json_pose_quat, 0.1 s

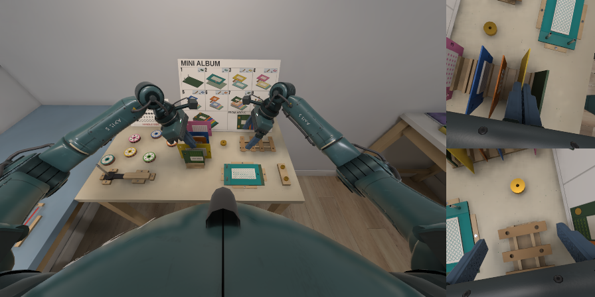R 537 -99 861, 0 41 -91, 100 0 0, 104. L 465 109 895, 0 -40 -92, -100 0 0, 1. Base. Head 0 50. Camera 107 0 1294, 64 0 -77, 0 -100 0
{"right": {"position": [0.537, -0.099, 0.861], "rotation": [0.149, -0.691, -0.691, -0.149], "gripper": 0.104}, "left": {"position": [0.465, 0.109, 0.895], "rotation": [0.143, 0.692, -0.693, 0.145], "gripper": 0.001}, "base": [0.000, 0.000, 0.000], "head": [-0.001, 0.871]}

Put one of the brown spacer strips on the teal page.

{"right": {"position": [0.537, -0.096, 0.856]}, "left": {"position": [0.464, 0.110, 0.895], "rotation": [0.145, 0.693, -0.691, 0.143], "gripper": 0.000}, "head": [0.002, 0.870]}
